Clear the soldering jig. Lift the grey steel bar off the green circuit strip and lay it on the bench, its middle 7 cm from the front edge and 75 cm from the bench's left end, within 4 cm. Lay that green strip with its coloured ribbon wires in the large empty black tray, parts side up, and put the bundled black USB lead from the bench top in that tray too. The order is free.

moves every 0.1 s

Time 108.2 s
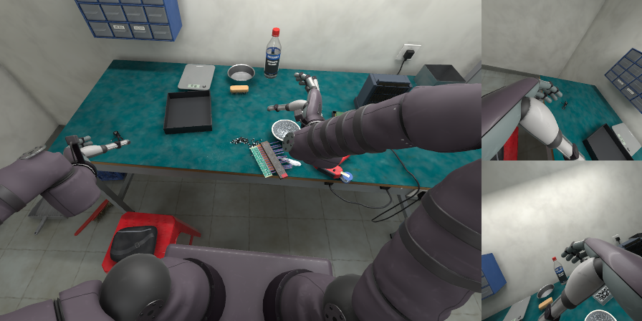C556 R534614389443532576566462565114t515476637i521609641m504609641r487610636l472611618e571536281 L402628352521547586598486484114t515524637i521391641m504391641r487390636l472389618e387572219

R501499499 L501499499
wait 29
R501496499e500496501 L500495500e500496500
R501489499e500489501 L500488500e500489500
R501480499e500481500 L501479499e500480500
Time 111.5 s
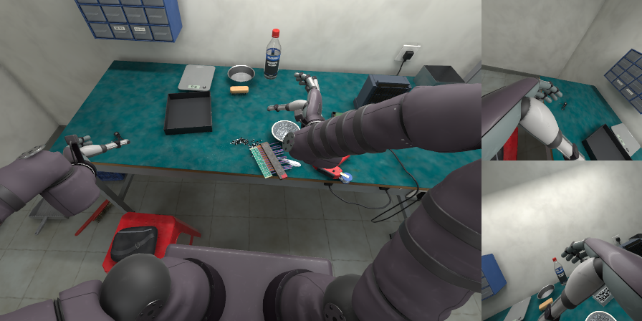C556 R530614386443532576565462565114t515476637i521609641m504609641r487610636l472611618e568537278 L398628348521546586598486484114t515524637i521391641m504391641r487390636l472389618e384573215

R500472499e500475497 L501472499e502474499
R500469500e501473496 L501469499e503472498
R501469500e501473496 L501469499e502473498
R501472499e500474499 L501472499e501474499
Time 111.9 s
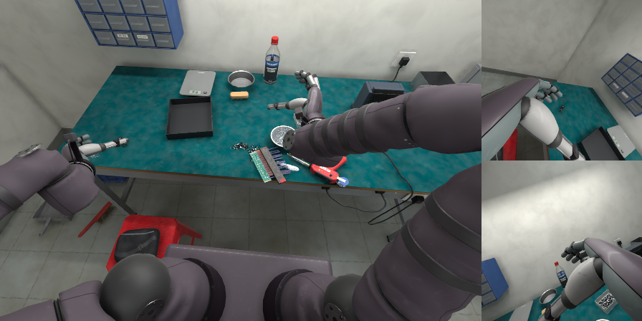C556 R532612391442532575565462566114t515476637i521609641m504609641r487610636l472611618e570536282 L400626353520547586598486484114t515524637i521391641m504391641r487390636l472389618e387572219

R501473499e500474500 L501473499e500474500
R500474499e500474501 L501474499e500474500
R501474499e500474501 L501474499e500474500
R501474499e500474501 L501474499e500474500
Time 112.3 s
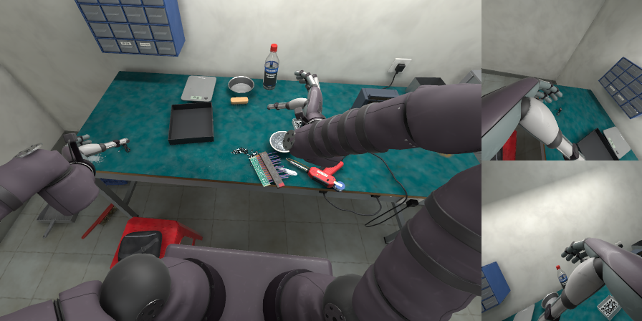C555 R534608390443532576566462565114t515476637i521609641m504609641r487610636l472611618e572533281 L402622353521547586598486484114t515524637i521391641m504391641r487390636l472389618e388569220

R501477499e499475504 L500476500e498476502
R501484499e498480506 L501483500e496481503
R501492500e499489506
L501497499
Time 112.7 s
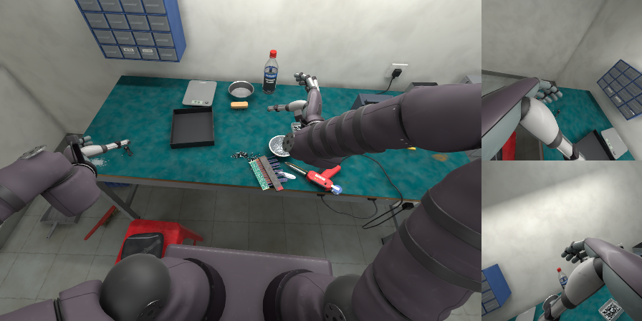C555 R529609393442532575565462566114t515476637i521609641m504609641r487610636l472611618e567532286 L397623355520547586598486484114t515524637i521391641m504391641r487390636l472389618e384568222

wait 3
R501499499
hold
hold
Li501500500r500512501l500503502
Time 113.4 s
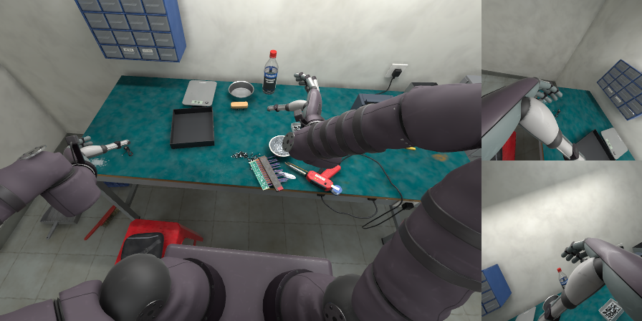C555 R529609393442532575565462566114t515476637i521609641m504609641r487610636l472611618e568532286 L397623355520547586598486485114t515524637i521391641m504391641r487390636l472389618e384568222

Li502500500m501500500r501549491l498528508
Li502500500m502500500r502571464l501567494
Li502500500r504560438l505576460
Lr503529451l507546439
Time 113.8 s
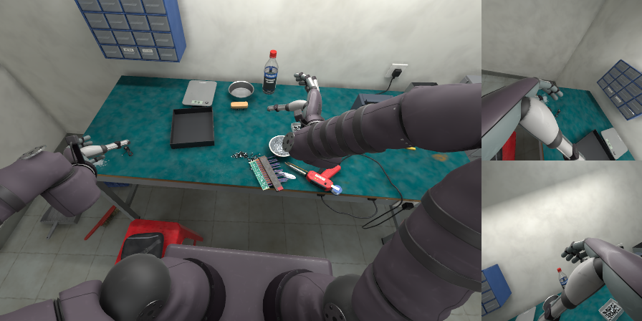C555 R529609393442532575565462566114t515476637i521609641m504609641r487610636l472611618e568532286 L397623355520547586598486485114t515525637i523391641m505391641r489453614l471441621e384568222

Lr502506476
Lr500501492l502498483
Lr500499494l501499495
L501498500t500495502i500506500m500506500r500499495l500499497
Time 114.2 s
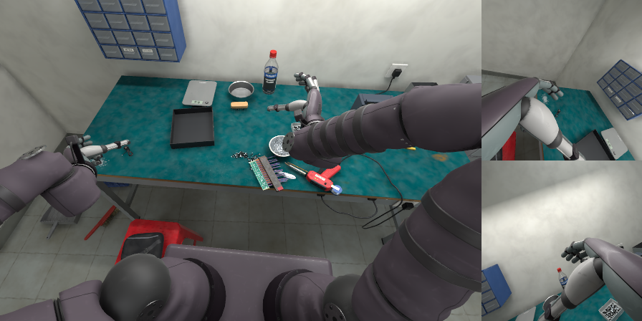C555 R529609393442532575565462566114t515476637i521609641m504609641r487610636l472611618e568532286 L397623355520547586598486485114t515525637i524391641m506391641r491469573l478469566e384568222

L504496501498503503500t500489502i500512500m500512500l500499497
L507493502495506506500t500489502i500512500m500512500
L511491503493509509500t500487501i500512500m500512500
L515490504491512511500t500488500i500512500m500512500
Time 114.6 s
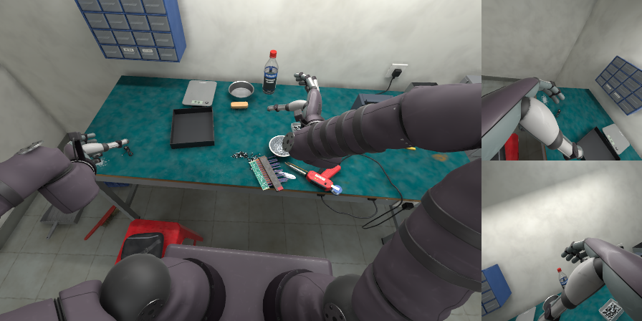C555 R529609393442532575565462566114t515476637i521609641m504609641r487610636l472611618e568532286 L399622355522552583597491479093t515512640i524405641m506404640r491468571l478468563e386564223

L518490506490514513500t500489500i500512500m500512500
L521491507490516514500t500491500i500512500m500512500e513478510
L524493508491516514500t500488500i500512500m500512500e510481513
L526495508491517514500t500489500i500512500m500512500e509483514
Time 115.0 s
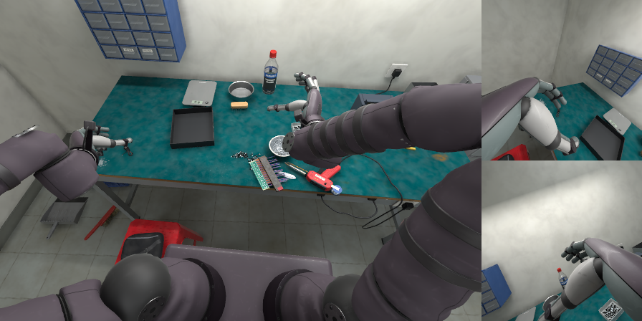C555 R529609393442532575565462566114t515476637i521609641m504609641r487610636l472611618e568532286 L406620357526565571593503463063t515498640i524420641m506420641r491468571l478468563e391555226

L527498509492517513500t500491500i500505500m501505500
L528499509492518513500t500496500
L529501510493518513500t500498500i499504499m500504499r500500498l500500499
L531502510493518513500t500502500i500503500m500503500r500500499l500501500
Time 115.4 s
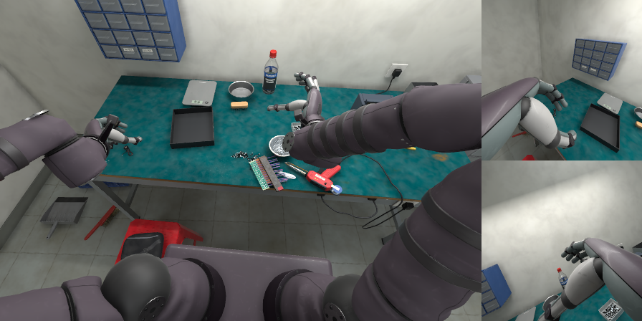C555 R529609393442532575565462566114t515476637i521609641m504609641r487610636l472611618e568532286 L416620360529576558582512443048t515489640i524427641m507426640r491468570l478468563e394549233

L532504510494518513500t500499500i500502500l500501500
L534506510494518513500t500492499i500504499m500504499l500500499e508484528
L535507511494519512500t501481497i499509498m500509497r500499497l500499497
L535508511494519512500t500498500i500501500m500501500r500500501l500499500
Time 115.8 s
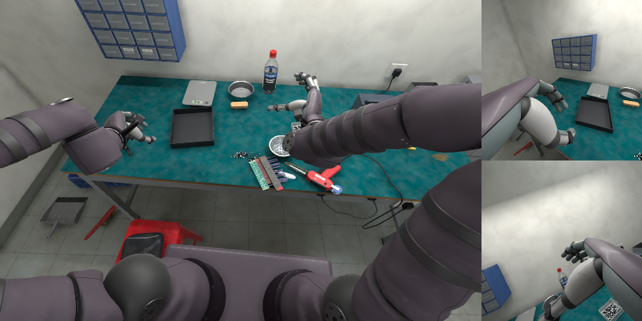C555 R529609393442532575565462566114t515476637i521609641m504609641r487610636l472611618e568532286 L425622363527584547567518428039t515485640i523431640m506431640r491468569l478469562e398542243

L536510511495519512500t500506500i500495501m500496501
L538511511495519512500
L539512511496519512500m500497501
L539514511496520512500
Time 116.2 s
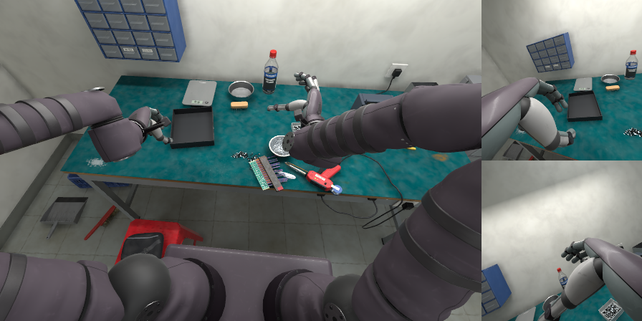C555 R529609393442532575565462566114t515476637i521609641m504609641r487610636l472611618e568532285 L440627367523591533543521412044t515487639i523428640m506429640r491468570l478468562e405535255

L540515510496520512500
L540516510496520511500
L542517510496520511500
L542518511496520511500
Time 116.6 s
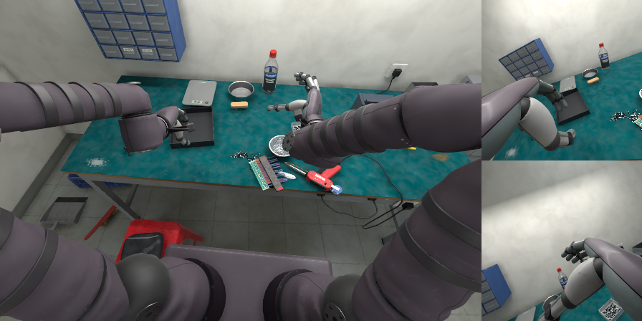C555 R529609393442532575565462566114t515476637i521609641m504609641r487610636l472611618e567532285 L451632370518595524520521404044t515487639i523428640m506428641r491468570l478468562e417529269

L542520510497520511500
L543521510497520511500
L544522509498520510500e551497537
L544523509498520510500e552500535
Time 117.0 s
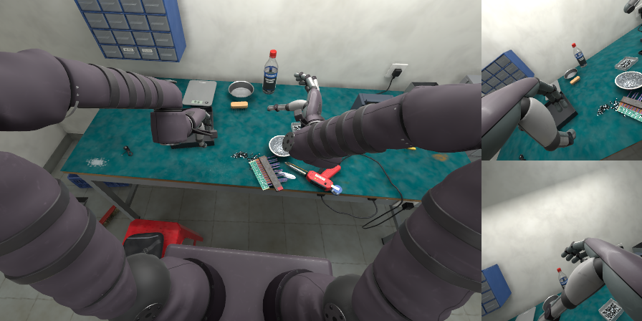C555 R529609393442532575565462566114t515476637i521609641m504609641r487610636l472611618e567532285 L466640374509598516493517402044t515487639i523428640m506428641r491468570l478468562e433527282

L544524509498521510500e551504534
L544525509498521510500e548508532
L545527508499521510500e543512532
L545528507500521510500e537515532
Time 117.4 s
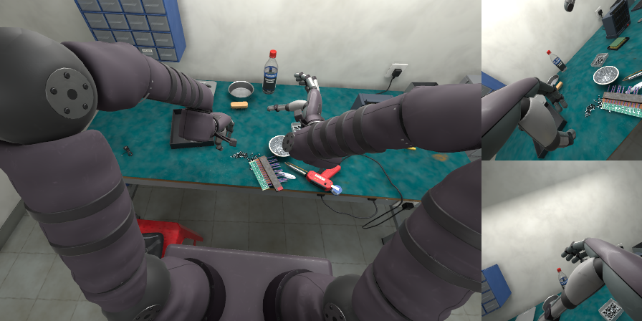C555 R529609393442532575565462566114t515476637i521609641m504609641r487610636l472611618e567532285 L483651378499599512464511407044t515487639i523428640m506428641r491468570l478468562e451530294

L546529507500521509500e530518533
L546529506500521509500e526520534
L545531505501521508500e520523535
L545533504502522508500e515525536
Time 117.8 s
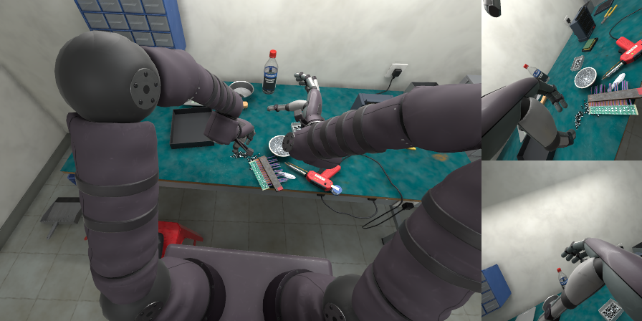C555 R529609393442532575565462566114t515476637i521609641m504609641r487610636l472611618e567532285 L496661380491599513443506418044t515487639i523428640m506428641r491468570l478468562e461536306

L545534503503522507500e509528538
L543536501504522506500e506531539
L542538499505522505500e500535540
L541539497506522504500e497538541
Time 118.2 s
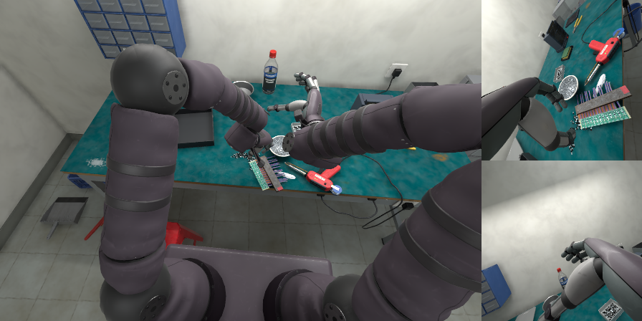C555 R529609393442532575565462566114t515476637i521609641m504609641r487610636l472611618e567532285 L513675381486597520421501439044t515487639i523428640m506428641r491468570l478468562e465547319

L537538495507521503500e492541540
L532536493508519502500e490541537
L525531492508516500500e488538531
L519524492507512499500e489531524
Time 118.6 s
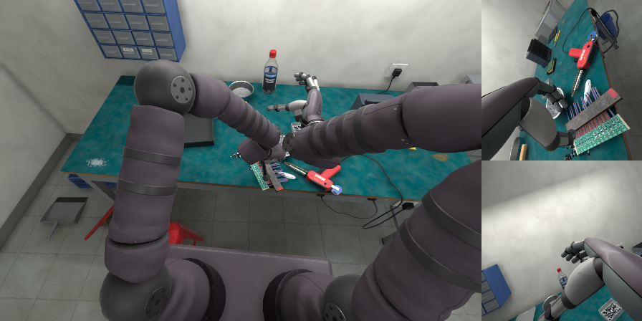C555 R529609393442532575565462566114t515476637i521609641m504609641r487610636l472611618e567532285 L525688380489594531409502459044t515487639i523428640m506428641r491468570l478468562e463560331

L511514494505507499500
hold
hold
L499500499
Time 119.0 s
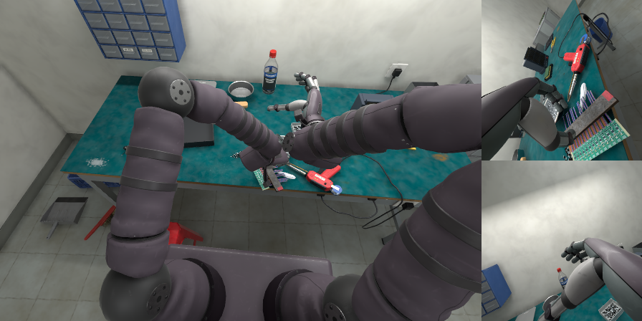C555 R529609393442532575565462566114t515476637i521609641m504609641r487610636l472611618e567531285 L528692379491593535406504465044t515487639i523428640m506428641r491468570l478468562e461565335

hold
hold
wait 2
L500500500
L501507501
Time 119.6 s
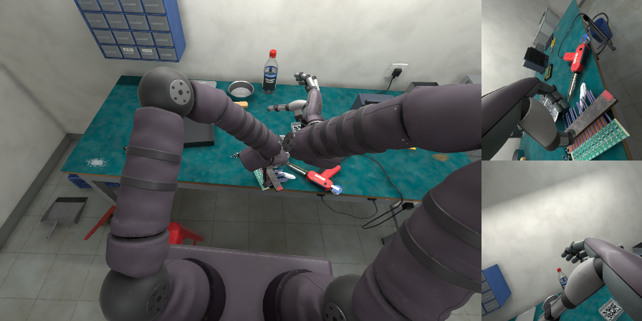C555 R529609393442532575565462566114t515476637i521609641m504609641r487610636l472611618e567532285 L528692379491593535406505465044t515487639i523428640m506428641r491468570l478468562e461565335

L501515503
L502522504
L502525504
L501524503
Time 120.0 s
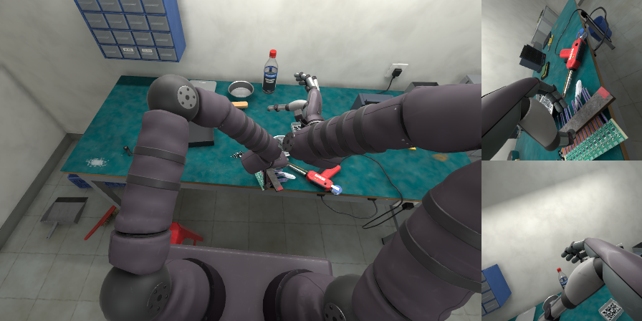C555 R529609393442532575565462566114t515476637i521609641m504609641r487610636l472611618e567532285 L529700381491593535406504465044t515487639i523428640m506428641r491468570l478468562e462571338

L500519501
L500511500
L499505499
hold
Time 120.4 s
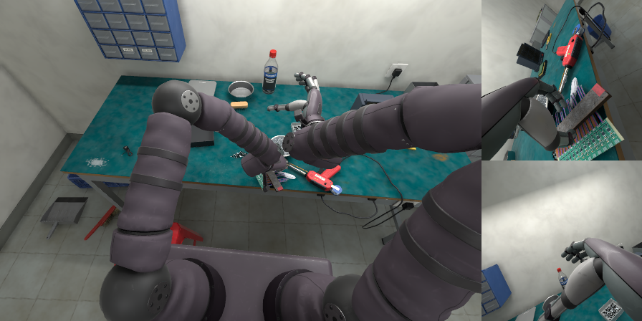C555 R529609393442532575565462566114t515476637i521609641m504609641r487610636l472611618e567531285 L529704381491593535406504465044t515487639i523428640m506428641r491468570l478468562e463576340

hold
L500499499
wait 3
L499498499
hold
